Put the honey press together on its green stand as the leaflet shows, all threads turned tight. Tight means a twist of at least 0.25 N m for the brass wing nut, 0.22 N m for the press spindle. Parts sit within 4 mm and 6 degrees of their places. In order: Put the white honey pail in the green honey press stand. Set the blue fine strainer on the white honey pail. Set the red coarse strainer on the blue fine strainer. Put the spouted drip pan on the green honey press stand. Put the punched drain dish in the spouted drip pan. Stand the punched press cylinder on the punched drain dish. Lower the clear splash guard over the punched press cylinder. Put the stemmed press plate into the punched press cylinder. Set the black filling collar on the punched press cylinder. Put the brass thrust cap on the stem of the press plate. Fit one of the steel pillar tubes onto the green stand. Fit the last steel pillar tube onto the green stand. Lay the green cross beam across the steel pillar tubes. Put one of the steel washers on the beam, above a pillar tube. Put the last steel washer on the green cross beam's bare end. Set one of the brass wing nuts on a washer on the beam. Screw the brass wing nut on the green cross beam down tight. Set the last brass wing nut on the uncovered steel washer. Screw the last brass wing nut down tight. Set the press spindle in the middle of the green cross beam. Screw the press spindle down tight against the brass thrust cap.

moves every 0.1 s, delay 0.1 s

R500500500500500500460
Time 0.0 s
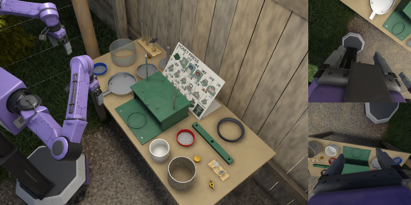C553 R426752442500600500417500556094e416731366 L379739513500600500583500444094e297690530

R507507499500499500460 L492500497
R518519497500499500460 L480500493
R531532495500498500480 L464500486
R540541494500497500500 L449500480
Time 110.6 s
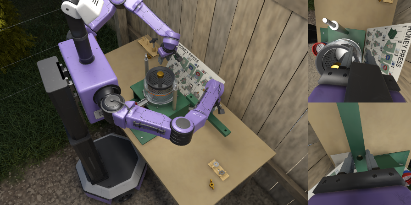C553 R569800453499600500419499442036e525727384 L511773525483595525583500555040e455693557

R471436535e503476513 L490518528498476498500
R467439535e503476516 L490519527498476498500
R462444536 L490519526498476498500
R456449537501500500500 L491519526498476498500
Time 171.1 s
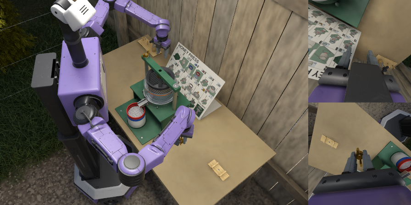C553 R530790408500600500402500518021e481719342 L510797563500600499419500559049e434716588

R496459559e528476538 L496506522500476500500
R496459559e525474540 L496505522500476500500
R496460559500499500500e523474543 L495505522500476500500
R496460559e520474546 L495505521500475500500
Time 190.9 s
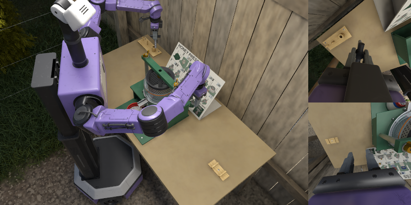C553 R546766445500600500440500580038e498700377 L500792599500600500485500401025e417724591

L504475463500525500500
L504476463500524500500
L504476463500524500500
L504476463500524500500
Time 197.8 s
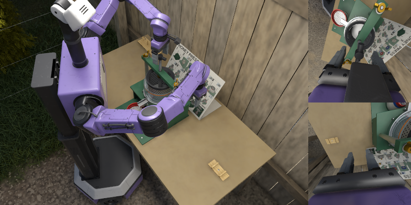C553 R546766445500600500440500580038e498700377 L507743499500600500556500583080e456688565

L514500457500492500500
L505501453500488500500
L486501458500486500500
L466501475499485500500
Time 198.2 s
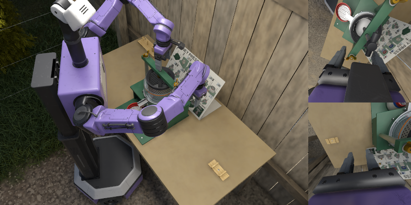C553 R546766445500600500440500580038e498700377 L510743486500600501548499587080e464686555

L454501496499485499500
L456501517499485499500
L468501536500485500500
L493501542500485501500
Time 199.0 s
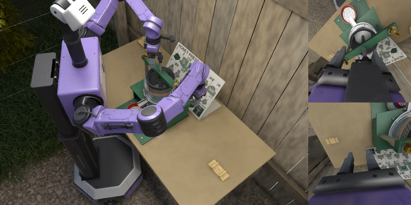C553 R546765445500600500440500580038e498700377 L501744495500600499517501598079e455688566

L542502466501485500500
L517502457500485499500
L488501458500485499500
L465501471500485499500
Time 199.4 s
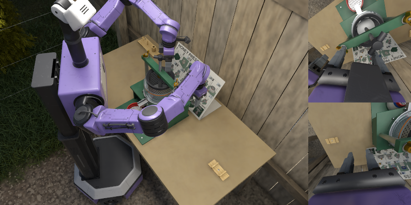C553 R546766445500600500440500580038e498700377 L516745488499600500499500600080e465687554

L452500489500485499500
L456500512499485499500
L470501532499485500500
L495501544499485501500
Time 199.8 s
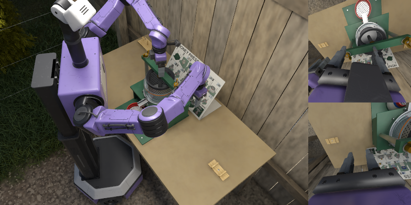C553 R546766444500600500440500580038e498700377 L503745482501600500482500598080e463686556

L522502545500485501500
L544501534500485501500
L557501518501485500500
L554502496501486500500
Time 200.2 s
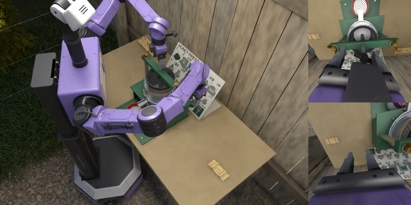C553 R546765445500600500440500580038e498700377 L507745495500600499464501593080e458689564

L539502474501486500500
L515501460500486500500
L489500457500485499500
L468501467500485499500
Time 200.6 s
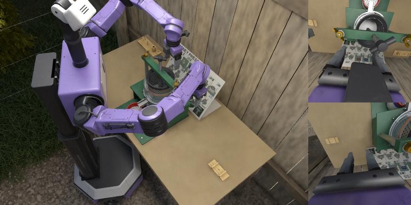C553 R546766445500600500440500580038e498700377 L521746489499600500447500585080e467688552

L454501483500485499500
L457501507500485500500
L471500532500485500500
L494501549499485500500
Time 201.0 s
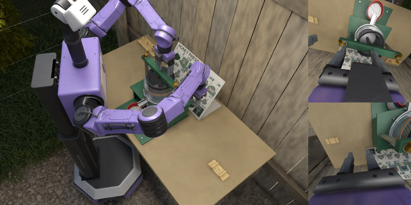C553 R546766444500600500440500580038e498700377 L509746483501600500434500576079e465687555

L517501554500485501500
L536501545500485501500
L550501528500485501500
L549502502501485500500
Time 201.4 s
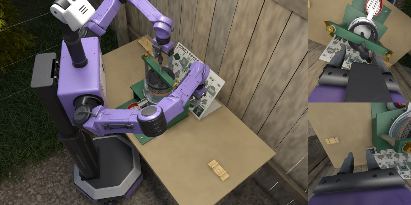C553 R546765445500600500440500580038e498700377 L511746499500600499422501562080e458690564

L537502476501485499500
L515501459501485499500
L492501453500485499500
L473501463500485499500
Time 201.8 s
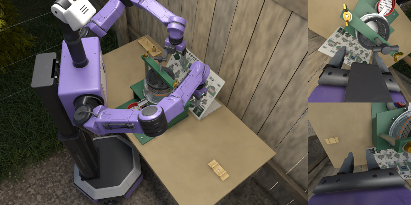C553 R546766445500600500440500580038e498700377 L525747496500600500412500547080e466690556

L459501481500485499500
L458500507500486500500e483503525
L467500534499485500500e473507538
L485501553499485501500
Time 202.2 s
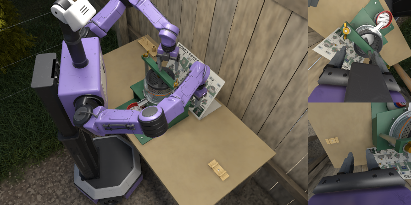C553 R546766444500600500440500580038e498700377 L514747487501600501405501531079e465689556

L506501560500485501500
L525501550500485501500
L541501530500485501500
L544502503501486500500
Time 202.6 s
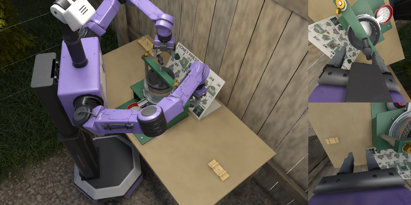C553 R546765445500600500440500580038e498700377 L515747507500600499401500511080e457692567

L537502477501486500500
L519501459501485499500
L499501451500485499500
L478501461500485499500
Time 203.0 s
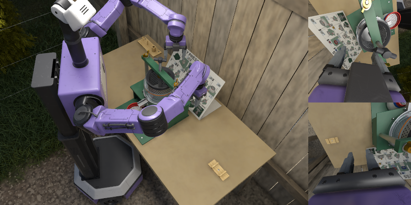C553 R546766445500600500440500580038e498700377 L526748502500600500400500496080e465692559

L461501482500485500500
L455500509500485500500
L459500535499485500500
L474501551499485500500
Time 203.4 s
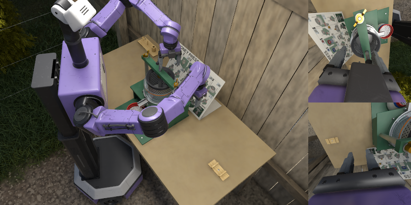C553 R546766444500600500440500580038e498700377 L514749495501600500403501477079e461692563

L493501559500485501500
L502501543500488501500
L500501510
L494501479
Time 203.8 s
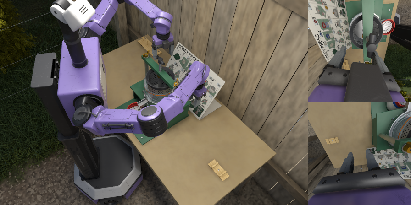C553 R546765445500600500440500580038e498700377 L510749510501600499408500462080e453694572

L488501461
L488501464
L492501478
hold
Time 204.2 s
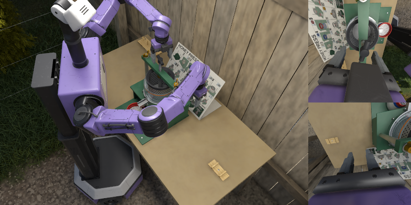C553 R546766444500600500440500580038e498700377 L508749502500600500408500460080e456693568

hold
hold
hold
L499500499500503500460
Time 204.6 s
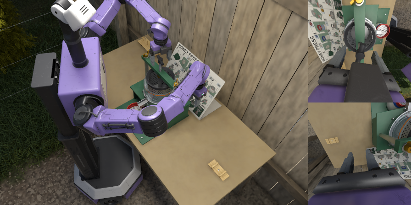C553 R546766445500600500440500580038e498700377 L507749500500600500408500460080e457693567

L499500500500506500460
L499500501500506500460
L499500501500503500479
hold
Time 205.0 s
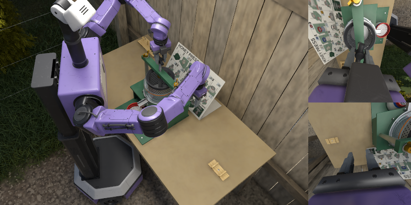C553 R546766445500600500440500580038e498700377 L507749500500600500407500465029e457693567

L500500501500503500500
L500500501500519500500
L500500501500537500500
L500500501500550500500
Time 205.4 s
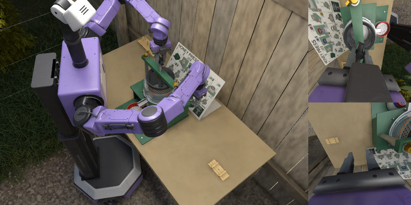C553 R546766445500600500440500580038e498700377 L506749500500600500403500476025e457692568

L500500500500555500500
L500500500500556500500
L500500500500557500500
L500500501500557499500
